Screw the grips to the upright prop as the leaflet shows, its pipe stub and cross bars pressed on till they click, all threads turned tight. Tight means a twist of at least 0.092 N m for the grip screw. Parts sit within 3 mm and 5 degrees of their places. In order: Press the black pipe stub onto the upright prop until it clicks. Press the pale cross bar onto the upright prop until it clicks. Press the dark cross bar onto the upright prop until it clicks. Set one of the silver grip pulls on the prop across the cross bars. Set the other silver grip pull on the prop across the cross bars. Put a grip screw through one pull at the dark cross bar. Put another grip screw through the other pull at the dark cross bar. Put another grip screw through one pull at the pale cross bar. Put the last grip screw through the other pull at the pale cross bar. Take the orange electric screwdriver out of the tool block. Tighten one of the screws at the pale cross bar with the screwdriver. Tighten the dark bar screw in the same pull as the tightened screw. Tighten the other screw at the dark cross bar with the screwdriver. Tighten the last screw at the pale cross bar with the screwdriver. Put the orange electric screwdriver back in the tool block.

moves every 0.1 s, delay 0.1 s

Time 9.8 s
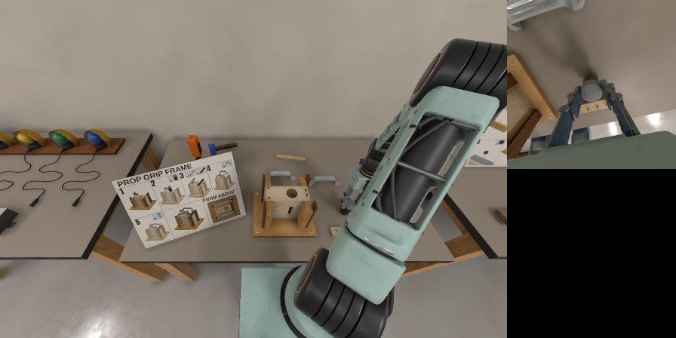C550 R600668346499599488600500499042e570528314 E500550

R487456499500500500500
R479454499
R473457499
R468460500
R464463500
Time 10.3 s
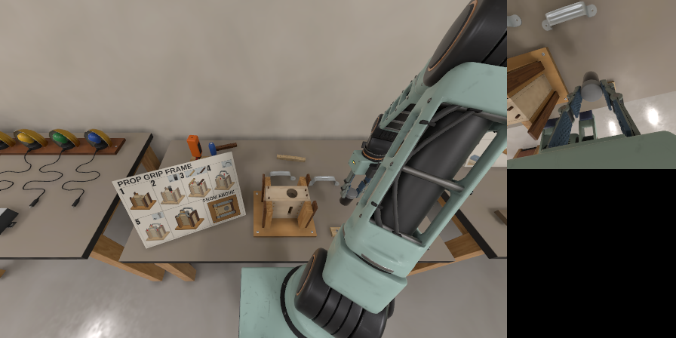C550 R588642345500599488600500500042e555511300 E500550

R461466499
R459469499
R457471499
R456474499
R454477499
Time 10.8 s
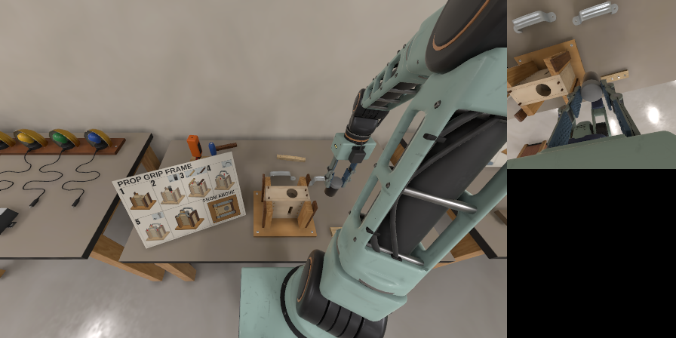C550 R565625345500599488600500500042e542503287 E500550

R453481499499500501500
R451485499
R451490499
R457503499
R464514499
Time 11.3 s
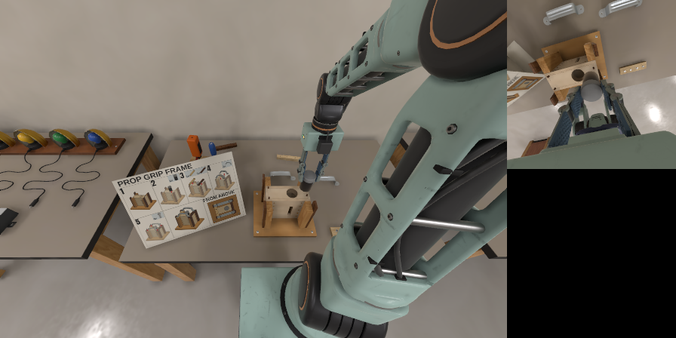C550 R542619345500599487600500500042e535500281 E500550

R480518500
R493516500
R500510500
hold
hold
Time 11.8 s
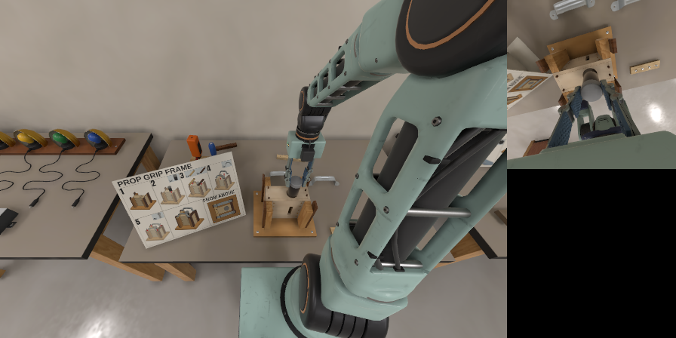C550 R535626344499599487600501500042e534501285 E500550

hold
R500502501
R500504502
R500505502
R500504502
R500505501
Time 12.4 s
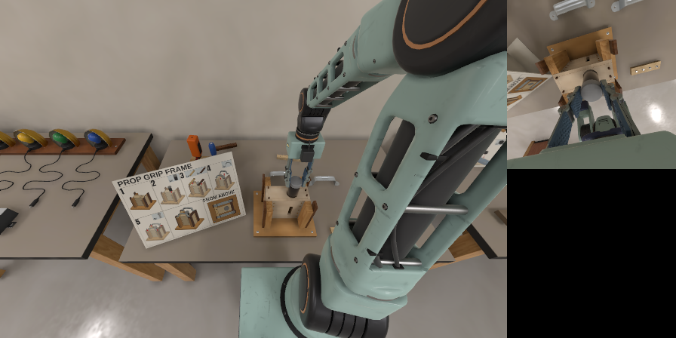C550 R535628345499599487600501499042e535502287 E500550

R500505501
R500505500
R500505500
R500505500
R500505500
